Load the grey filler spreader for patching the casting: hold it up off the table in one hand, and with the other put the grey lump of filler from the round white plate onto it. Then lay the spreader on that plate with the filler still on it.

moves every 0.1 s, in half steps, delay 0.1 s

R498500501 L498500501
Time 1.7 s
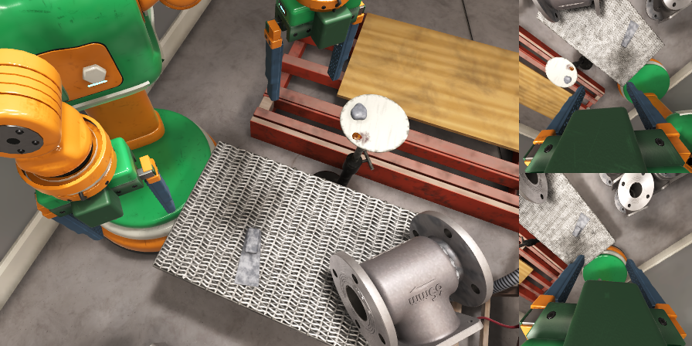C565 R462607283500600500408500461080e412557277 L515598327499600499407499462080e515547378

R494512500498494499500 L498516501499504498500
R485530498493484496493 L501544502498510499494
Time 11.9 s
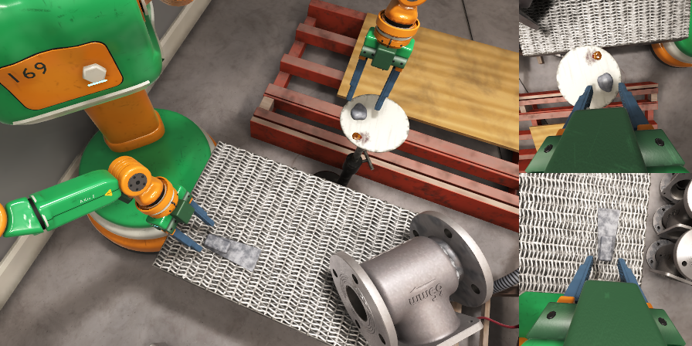C565 R473682298539591484461500408047e410607282 L555650358490597476408500539049e519567386

R509520495500498500500 L493520492
R505518496 L494518495
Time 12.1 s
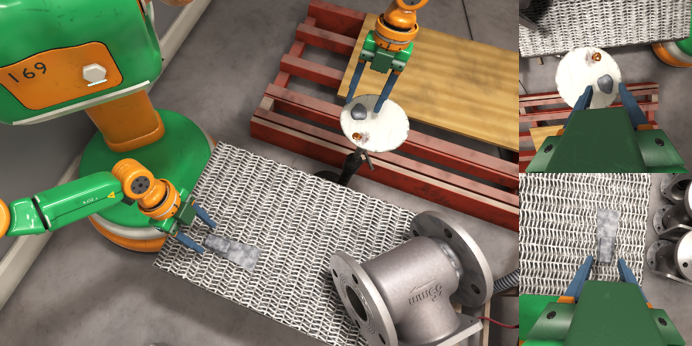C565 R474684297539591484461500408047e411608283 L554652357490597476408500539049e519568386

R501512498 L498512499
R500508500 L498508499
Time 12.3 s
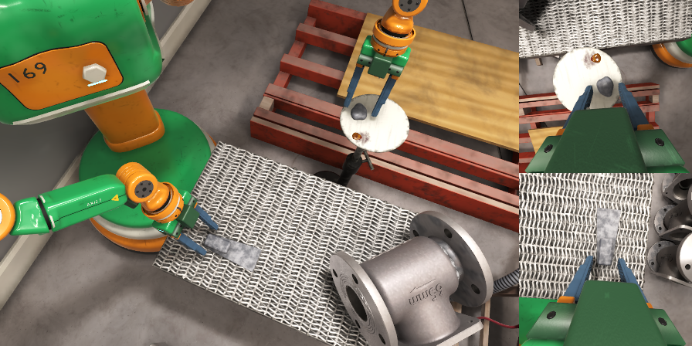C565 R475686297539591484462500407047e412609284 L554654356490597476408500539049e520569385

hold
hold
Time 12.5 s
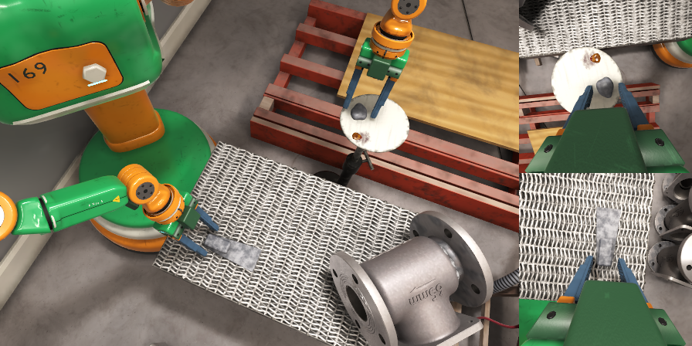C565 R475687296539591484462500407047e412609284 L554655356490597476408500539049e520569385

hold
R500500500499500498460 L500498500500500500470
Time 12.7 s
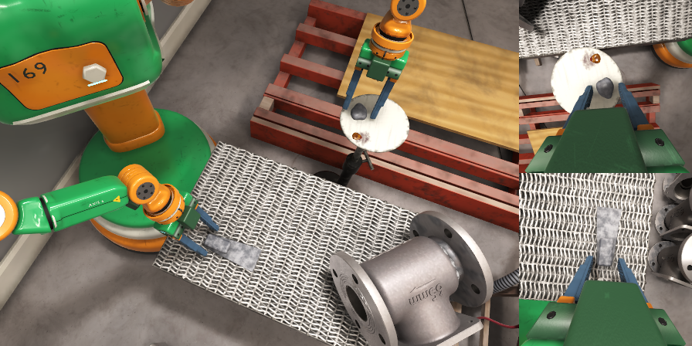C565 R475687297539591484462500407047e412609284 L554655356490597476408500539049e520569385

R500500500499500498460
R498500501500500500460
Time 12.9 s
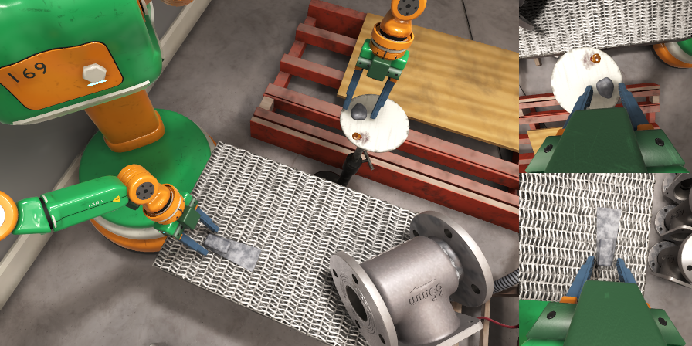C565 R475687296539591484462500407032e412609285 L554655356490597476408500539049e520569385

R498500501500500500473
hold
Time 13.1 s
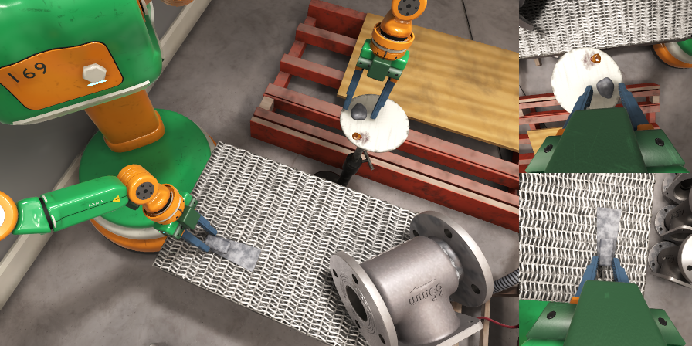C565 R475687296539591484462500407027e412609285 L554655356490597476408500539038e520569385

hold
hold
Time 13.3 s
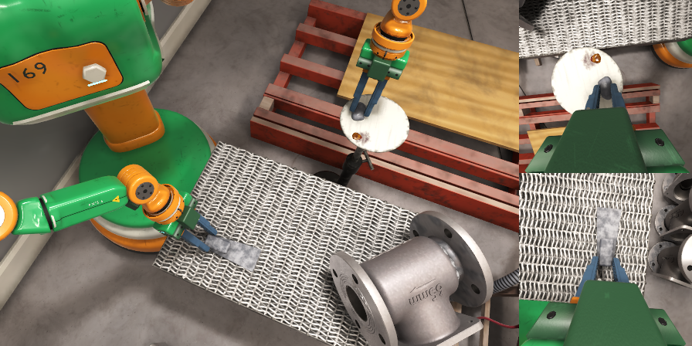C565 R475687296539590484462500407027e412609285 L554655356490597476408500539019e520569385

hold
hold
L498500501
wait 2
R500488500500486500500 L494480495500508500500
R500476500500474500500 L489462484500516500500
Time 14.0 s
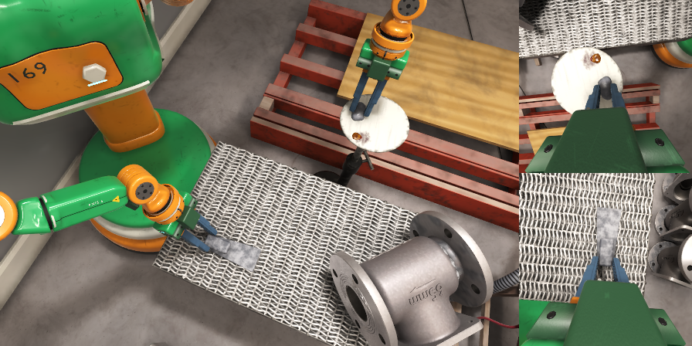C565 R475687297539591484463500407027e412609285 L554655356490597476408500540019e520569385

R502462499500468500500e502458470 L471456458500520500500
R506454500500468500500 L455460432500520500500
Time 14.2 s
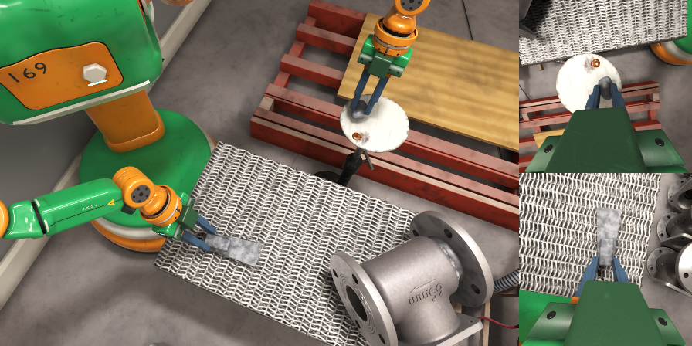C565 R475684297541591489474500404027e411607282 L552651353488597477411500546019e519568385

R510450499500468500500 L446472414500520500500
R513448500500468500500 L442484409498520501500
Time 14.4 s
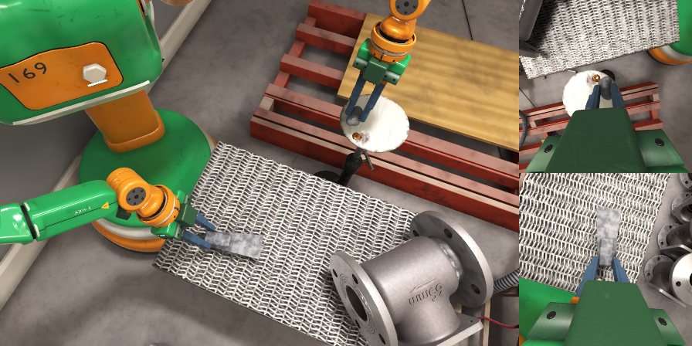C565 R476679297542591494485500401027e411602279 L547647346487597479415500552019e519566386

R516450499500470500500 L438494408498520501500
R521452500500468500500 L432500410498520501500
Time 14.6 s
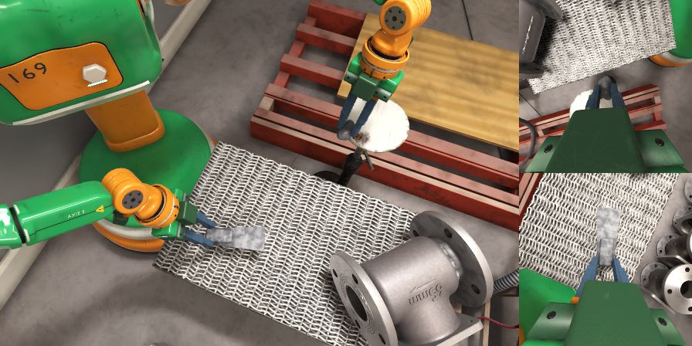C565 R477673297542591498497500400027e412597277 L541645336486597480419500559019e520566384

R524454497500468500500 L427502413496520501500
R527454498500468500500 L422504419497520503500
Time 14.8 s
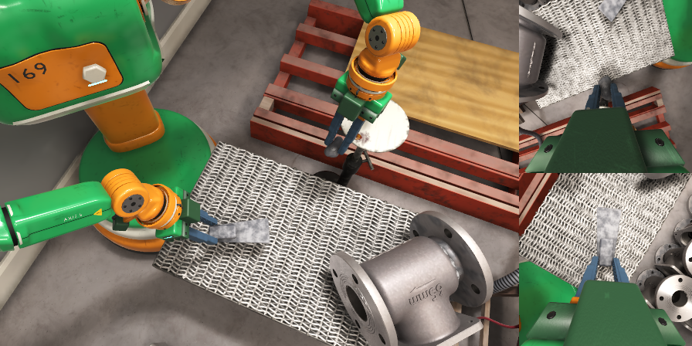C565 R480668296541591503509500400027e413592275 L534645327485597481424500565019e522568381

R529456500499468498500 L417508424497520503500
R531458499499468498500 L415510429499520502500
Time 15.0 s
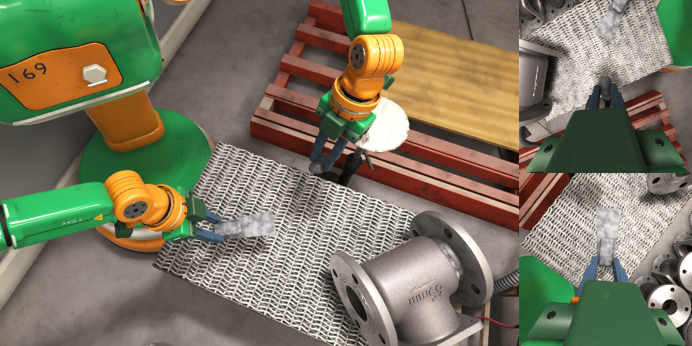C565 R483663296540591508520500402027e415587275 L526646319483597483429500570019e524572378

R529462498500470500500 L418512441498520501500
R525468499500468500500 L423512452496520501500
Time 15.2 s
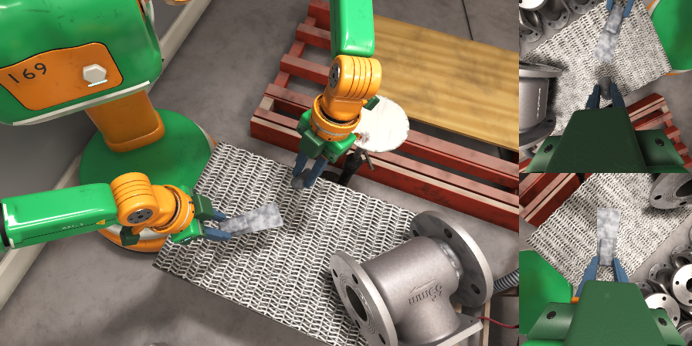C565 R486659296539591513531500405027e417585276 L518647312481597484434500575019e526578373

R517476501501468498500 L439508464497520503500
R513482500501470498500 L453506474499518502500
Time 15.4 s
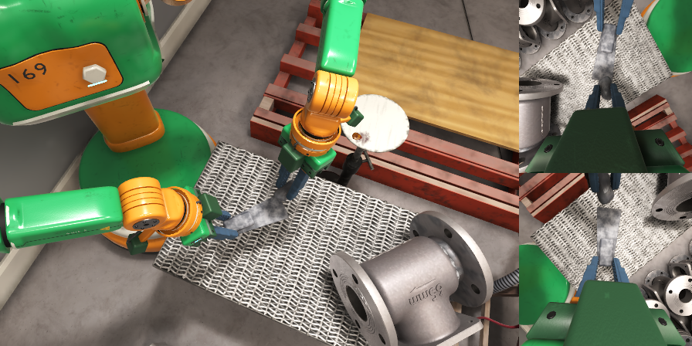C565 R488656296537591518542500409027e418584277 L510648308480597485440500580019e527582368

R507488502499480498500 L469504486499512502500
R503494503500490500500 L483502492498506501500
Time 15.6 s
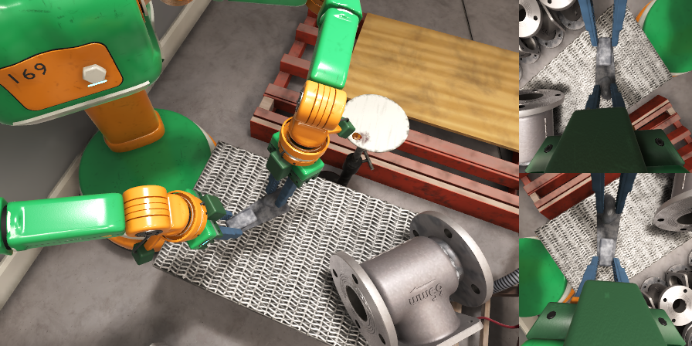C565 R490654296536591522551501414027e419585277 L506649306479597486445500583019e527586364

R500496500 L491500496
L496500499500502500500
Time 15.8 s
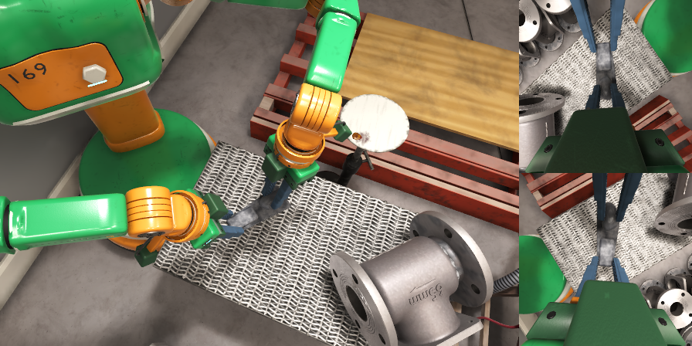C565 R490654296535591523553501415027e420585278 L505649305479597486446500584019e527587363

hold
hold
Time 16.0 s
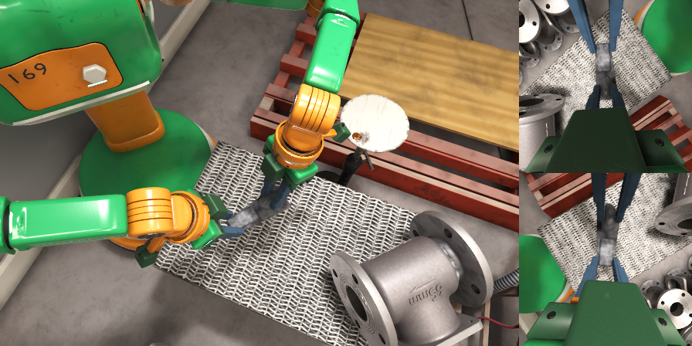C565 R490654296535591523553501415027e420585278 L505649305479597486447500585019e527587363

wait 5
L503508503
L506518505
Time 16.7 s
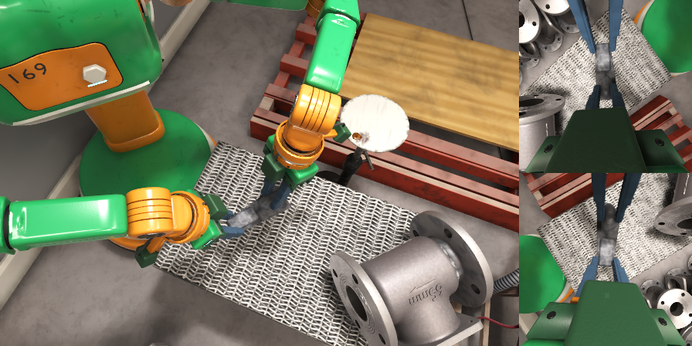C565 R490654296535591523553501415027e420585278 L505649305478597486447500585019e527587363

L504522505
L501520504
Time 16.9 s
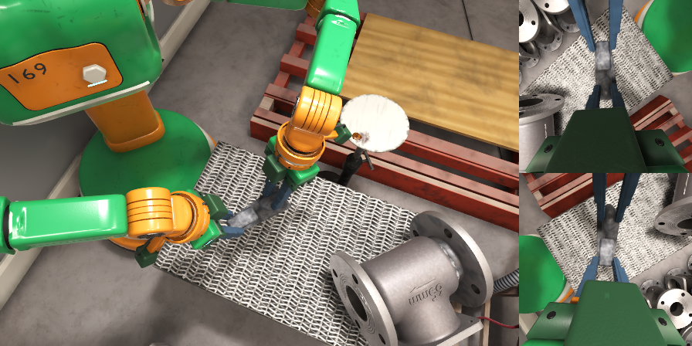C565 R490654296535591523553501415027e420585278 L506651305478597486447500585019e527587363

L501516502
L500510500500500500537
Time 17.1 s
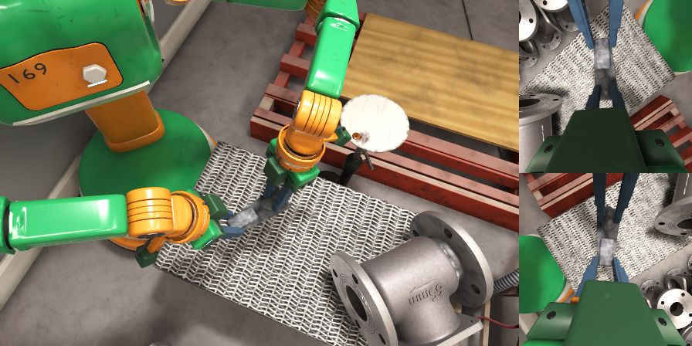C565 R490654296535591523553501415027e420585278 L506653306478597486447500585019e527588364

hold
hold
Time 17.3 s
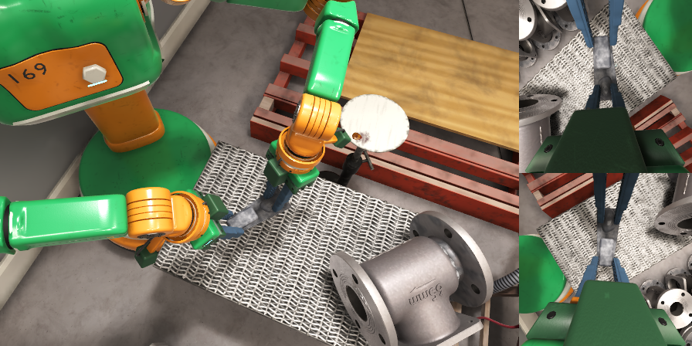C565 R490654296535591523553501415027e420585278 L506655305478597486447500585025e526588363

hold
hold
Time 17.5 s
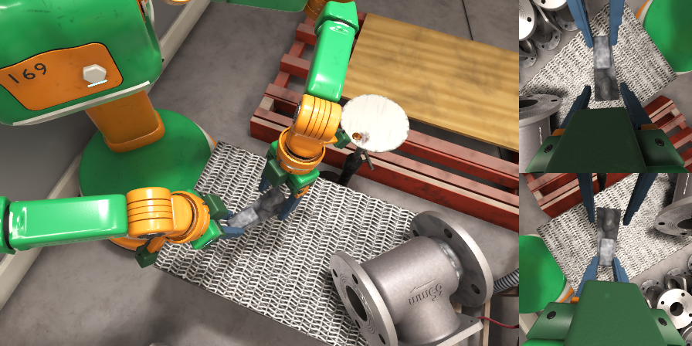C565 R490654296535591523553501415027e420585278 L506655305478597486447500585056e527588363

hold
L483498492495498506500
L467498480493498512500
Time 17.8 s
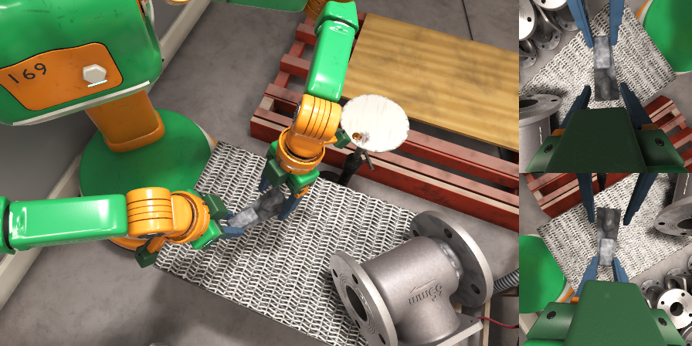C565 R490654296535591523553501415027e420585278 L506655305478597486447500585056e526588363

L457496475492500515500
L457496475491500513500
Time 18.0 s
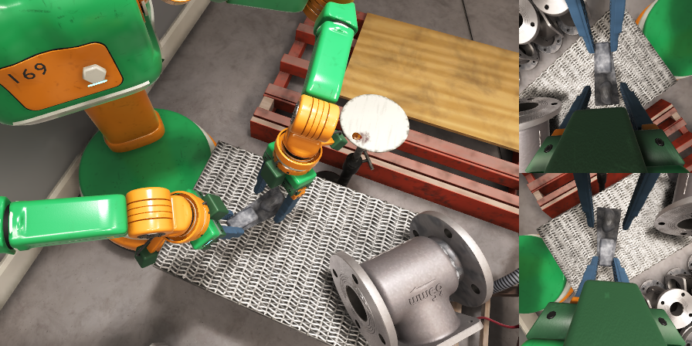C565 R490654296535591523553501415027e420585278 L503655304474595484446500584056e526589363

L465496481491498513500
L475498486491498513500
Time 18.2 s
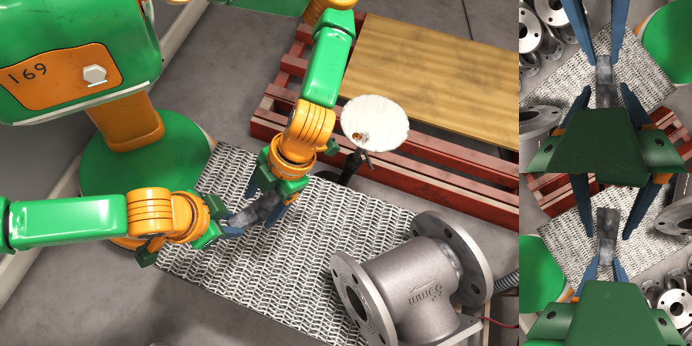C565 R490654296535591523553501415027e420585278 L499654301470593481446500584056e526590362

hold
L495498497
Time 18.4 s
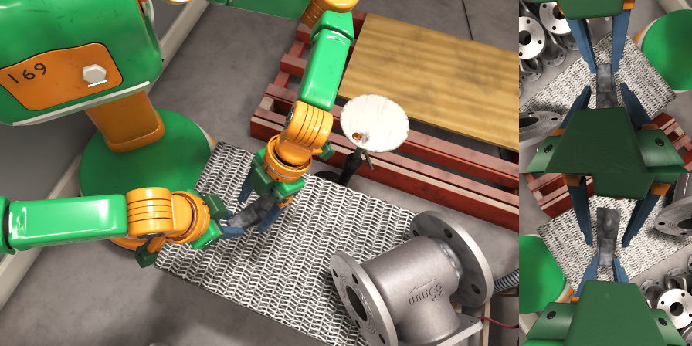C565 R490654296535591523553501415027e420585278 L496654299465591478445499584056e526591362

hold
L498500501498500501460
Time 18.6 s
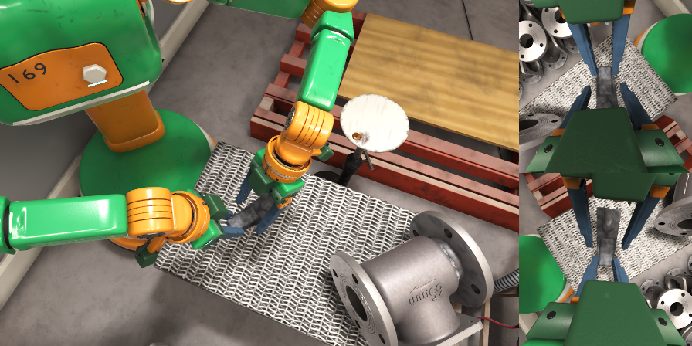C565 R490654296535591523553501415027e420585278 L496654299465591477445500584056e526591362

L498500501498500501460
L499500502500500500460
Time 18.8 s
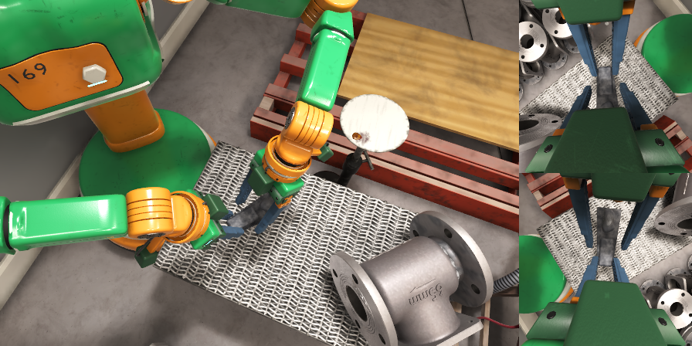C565 R490654296535591523553501415027e420585278 L496654299464590477445500584043e526591362

L500500500500500500468
R497500503 L500500500
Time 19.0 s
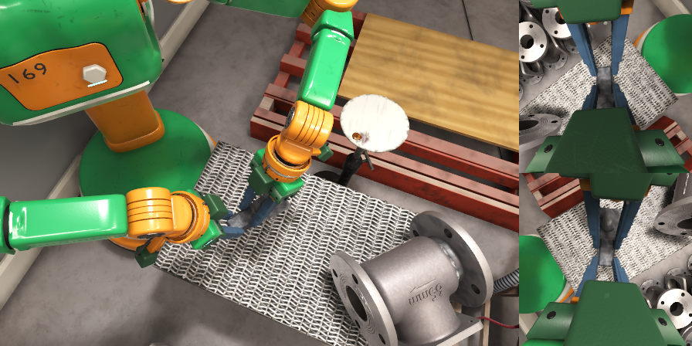C565 R490654296535591523553501415027e420585278 L495654299464590477445500584027e526591362

hold
hold
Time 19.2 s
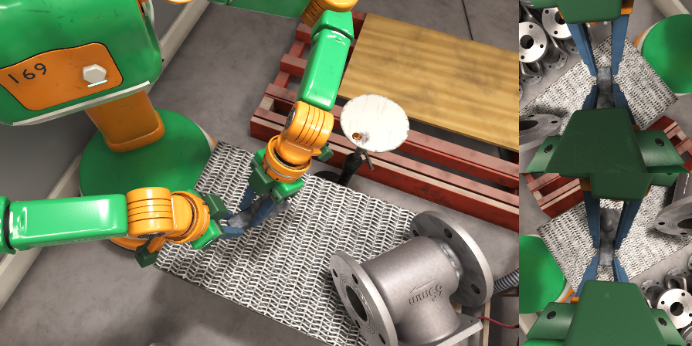C565 R490654296535591523553501415027e420585278 L495654299464590477446500584027e526591362

hold
R498500501500498500519
hold
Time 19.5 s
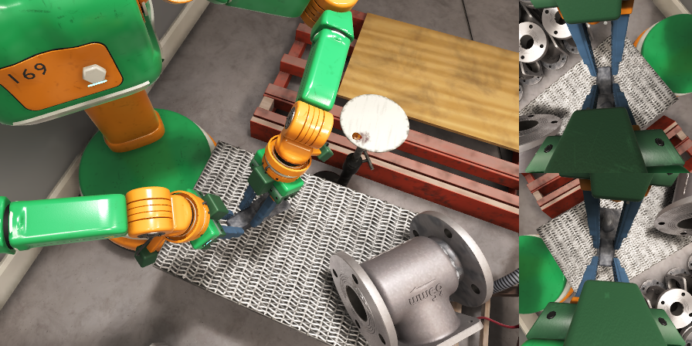C565 R490654296535591523553501415027e420585278 L495654299464590477446500584027e526591362

hold
R498498501
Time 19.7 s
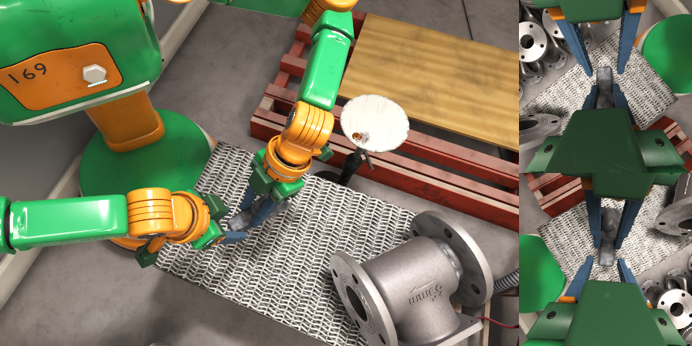C565 R490654296535591523554501416046e420585278 L496654299464590477445500584027e526591362

R491490496 L509496508500494500500
R476476488 L524490518499486498500
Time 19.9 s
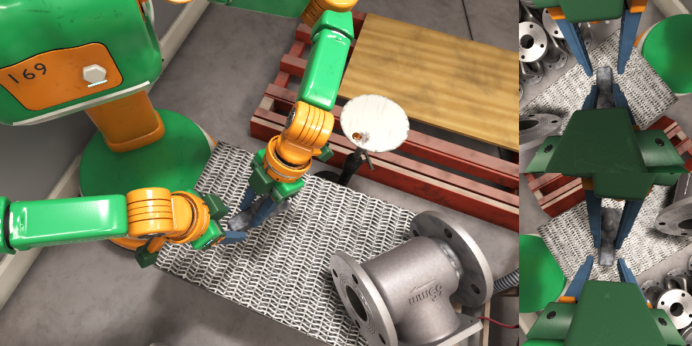C565 R490654296535591523554501416046e420585278 L496654299464590476445500584027e526591362

R463466480e465470475 L546484535501478498500
R457460473 L568478553502476499500
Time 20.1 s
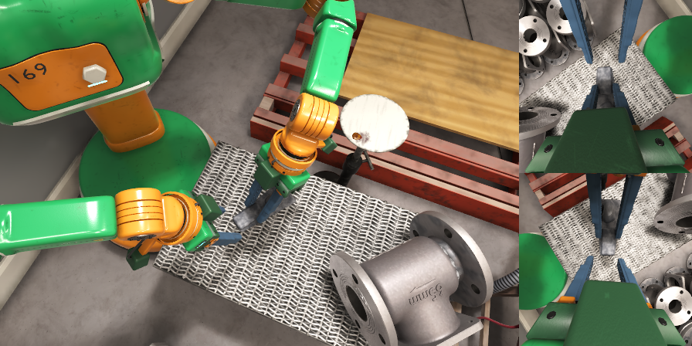C565 R487651295535591523554500416046e418584276 L499653301466590474440501580027e526588365

R457460475500500500500 L584476565502476499500
R463464480 L591478569502476499500
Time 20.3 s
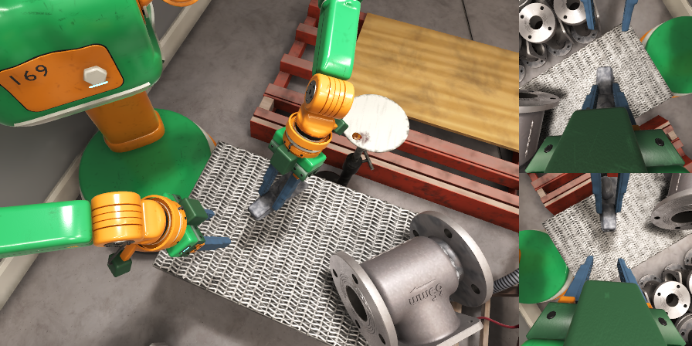C565 R483646292536591523554500416046e413580273 L507650307468590471432500574027e526582371

R473478487 L593484569502476499500
R488490493 L593488569501476498500
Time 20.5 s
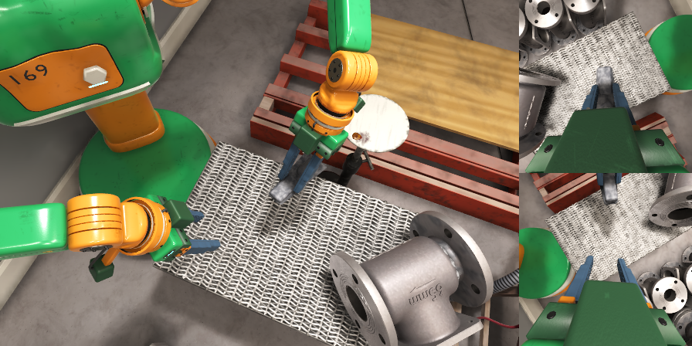C565 R479643289536591522553500415046e409577271 L517648314471590468426500567027e524573376

L592492571501476498500
L592494571501476498500
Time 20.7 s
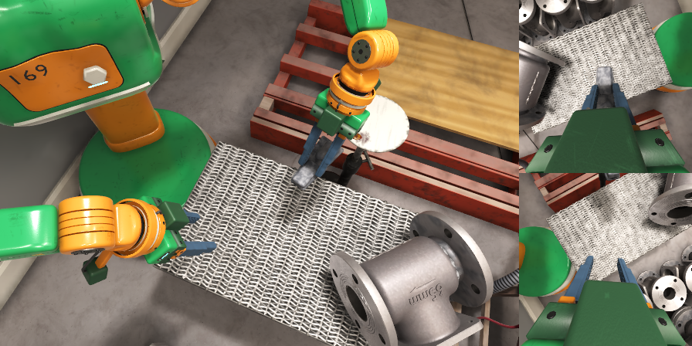C565 R478642289536591522554500416046e407577271 L527647321474590466420500560027e522568380

L592498571502476499500
L591504569502476499500
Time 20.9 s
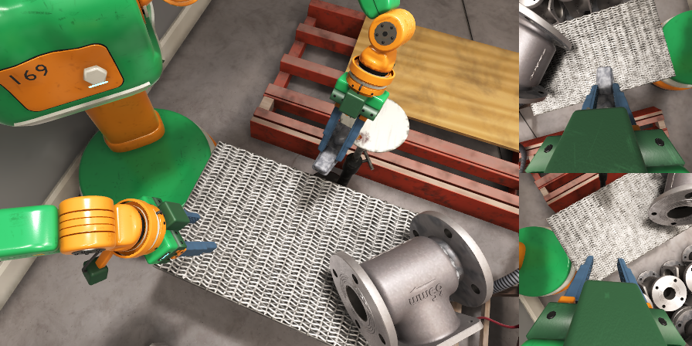C565 R478642289535591523554500416046e407577271 L537647328477590463415500553027e521566382

L586508565502476499500
L576510559503474497500
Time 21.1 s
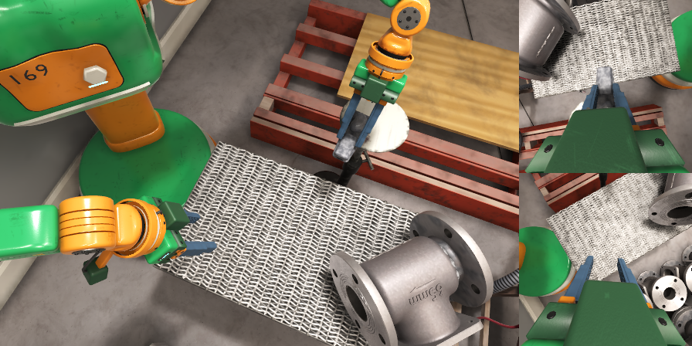C565 R478642289535591523554500416046e407577271 L546647335480590461411500545027e521567382

L562508548503474497500
L548508536501474498500
